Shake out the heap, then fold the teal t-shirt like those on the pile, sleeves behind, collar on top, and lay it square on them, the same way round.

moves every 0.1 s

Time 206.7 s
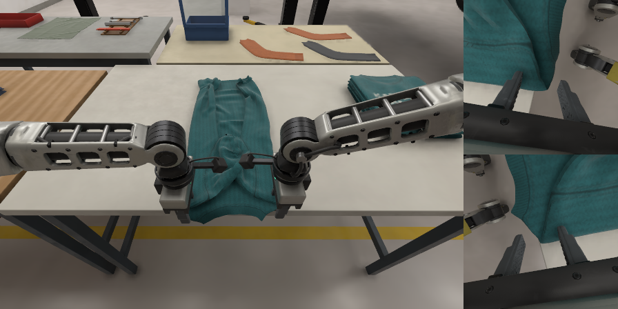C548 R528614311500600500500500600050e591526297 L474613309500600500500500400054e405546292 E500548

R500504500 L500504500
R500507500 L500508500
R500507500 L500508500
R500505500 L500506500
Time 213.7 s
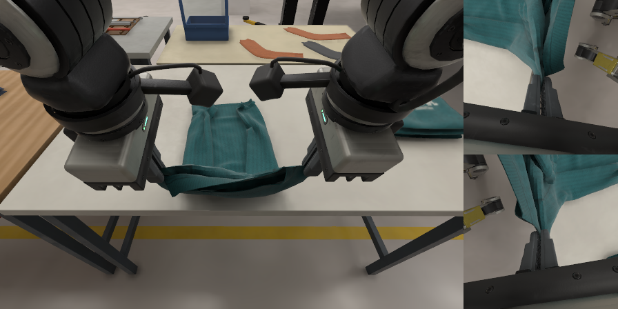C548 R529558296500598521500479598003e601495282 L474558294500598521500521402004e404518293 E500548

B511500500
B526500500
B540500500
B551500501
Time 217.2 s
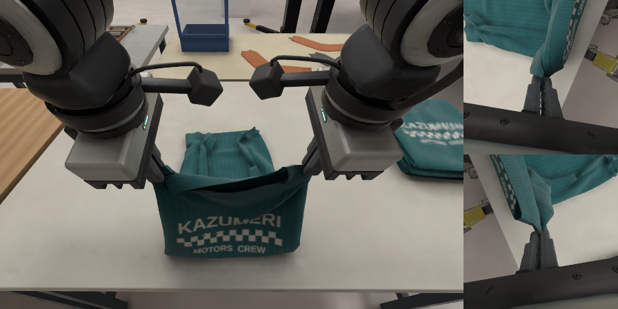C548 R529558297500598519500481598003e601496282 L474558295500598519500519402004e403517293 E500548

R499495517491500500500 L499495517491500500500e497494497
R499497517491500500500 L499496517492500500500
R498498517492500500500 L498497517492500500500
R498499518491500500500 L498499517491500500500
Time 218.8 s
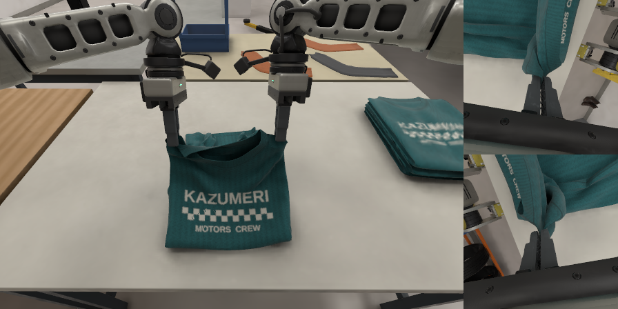C548 R526576329500591458500542591003e577517302 L471576326500591458500458409004e417525301 E500548

R498518519498500500500 L498518519497500500500
R499519519497500499500 L499519519497500500500
R499519519497500500500 L499519518497500500500
R498519519497500500500 L498519518497500500500
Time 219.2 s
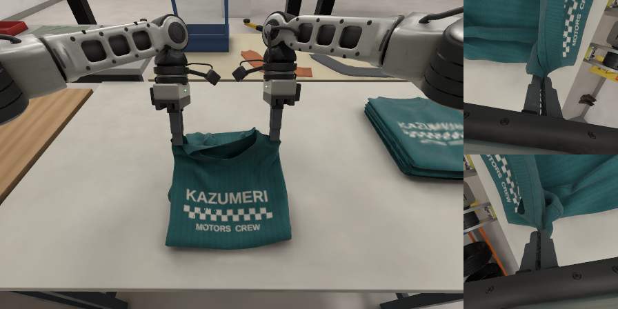C548 R525584338500588453500547588003e567524305 L470584334500588453499453412004e425530304 E500548

R498519518497500500500 L498519518497500500500
R499517516498500500500 L499517516498500501500
R500510510499500500500 L499511509499500501500
L500503503
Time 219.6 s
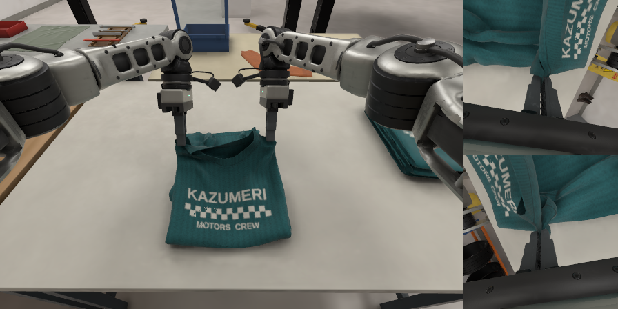C548 R525590344499587450500550587003e554531306 L469591340500587450500450413004e435534305 E500548

hold
hold
hold
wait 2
R500501499 L499500499
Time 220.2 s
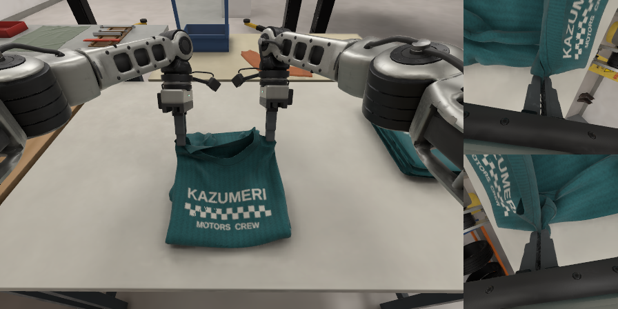C548 R525590344499587450500550587003e553531306 L469590341500587450500450413004e435534305 E500548

hold
hold
hold
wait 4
R499506510506500500500 L500507510505500500500
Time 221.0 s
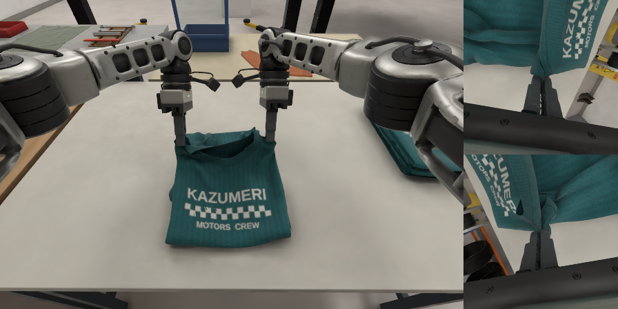C548 R525591344499587450500550587003e554531306 L469591340500587450500450413004e434534305 E500548

R498512521512500499500 L499513520510500500500
R498515525515500499500 L499515524512500500500
R498515525516500500500 L499515524513500500500
R499515525516500500500 L499515523513500500500
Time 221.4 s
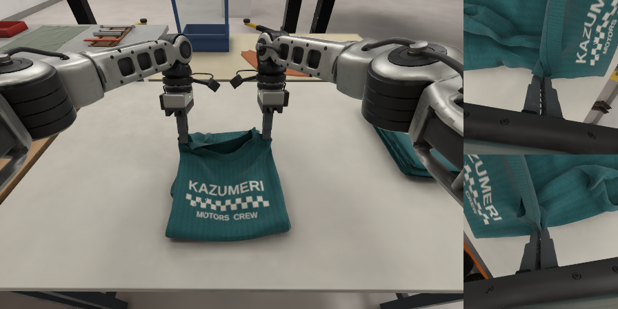C548 R524597353500595469500531595003e554532306 L469597350500594465500465406004e436535305 E500548

R498515525515500500500 L498515523513501500500
R497515525515500500500 L498515524513500500500
R498514525515500500500 L498514524513500500500
R499513524515500500500 L499514523513500500500e499501500
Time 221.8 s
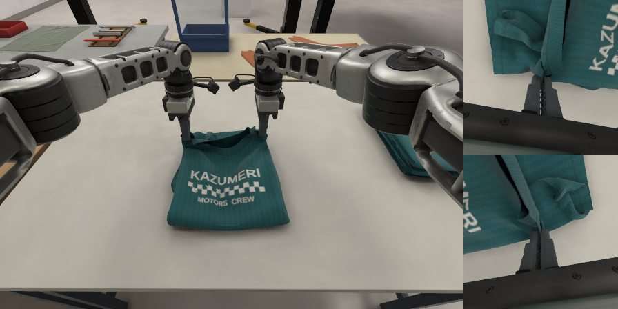C548 R523603364500600491500509600003e554533306 L468603360500599483499483401004e437537305 E500548

R499514524515500500500 L499515523513500500500
R499514524515500500500 L498514523513500499500
R499512522514500500500 L498513522513500499500
R499508514509500500500 L498508514509500500500
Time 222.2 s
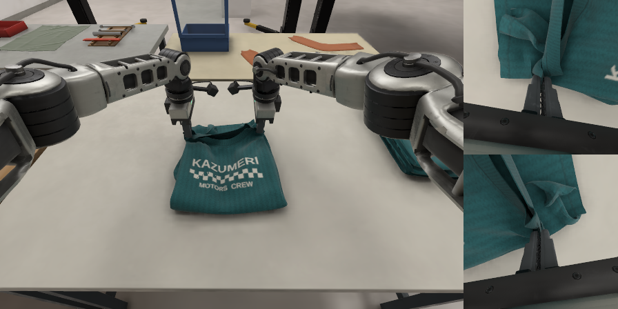C548 R523608374501599512500488599003e555535306 L467608370501600502499502400004e436538305 E500548

R500503505 L500503505
hold
hold
hold
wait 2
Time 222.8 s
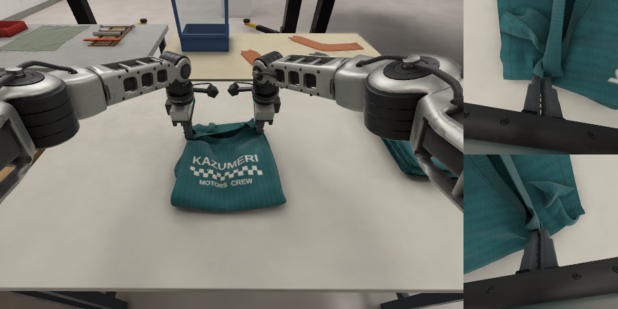C548 R522609375500599515501485599003e555535306 L467609371500600505499505400004e436539305 E500548

R501491490498500500500 L500491490499500500500
R502481480496500500500e522475501 L501481480498500500500
R502476475495500500500e525474500 L500476475497500500500
R501476474494500500500 L501476475497500500500
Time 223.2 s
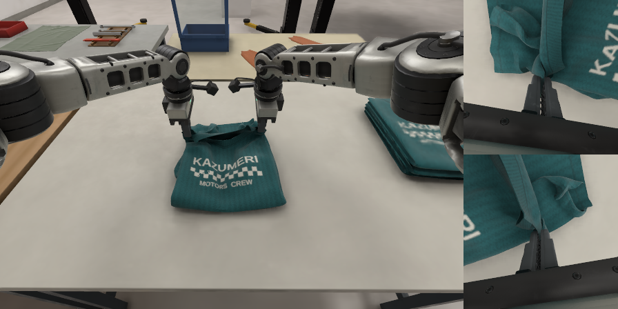C548 R523603368501599510500490599003e562528306 L468603364500600503499503400004e428534304 E500548

R501477474494500500500 L501477475497500500500
R502476473494500500500 L501476475496500500500
R502475473494500501500 L502475474496500500500
R502475474494500501500 L502475475497500500500
